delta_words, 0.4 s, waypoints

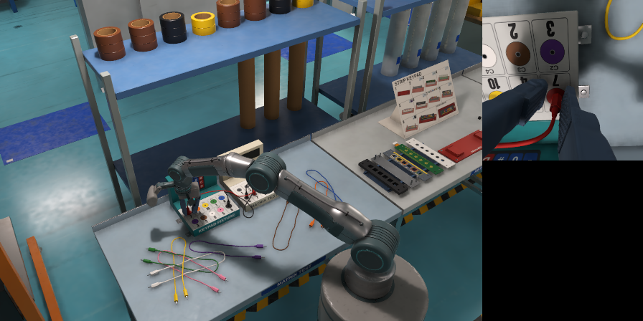R -267 1287 1276, -3 100 9, -98 -1 -21, 20. Base. Camera 1347, -2 63 78, 100 3 0

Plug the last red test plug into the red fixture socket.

R up 2 tipaway 0 open 5 B500500500
